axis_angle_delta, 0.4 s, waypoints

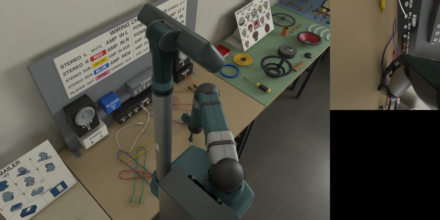R 457 453 2, 67 3 -74, -4 100 1, 2, tips 18 34 106, 18 57 108, 7 44 70. Base. Camera -379 -156 1326, 45 45 -77, 71 -71 0

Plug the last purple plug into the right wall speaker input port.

position: 0.1 0.0 -0.1; rotation: 0.02 -0.85 0.53 4.5; gripper: 0.1; thumb: 0.0 0.1 0.0; index: 0.0 -0.2 -0.1; middle: 0.0 0.0 0.0
base: 0.0 0.0 0.0
